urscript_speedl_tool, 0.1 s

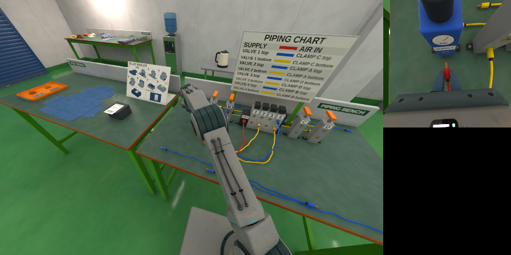R 9 536 724, 15 91 39, 93 -1 -36, 14. Base. Camera 607, 0 69 73, 100 0 0

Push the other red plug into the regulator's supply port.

speedl(in_tool([0.016, 0.010, 0.047, 0.00, 0.00, 0.00]), a=5)
rq_move(254)
set_base([0.000, 0.000, 0.00])
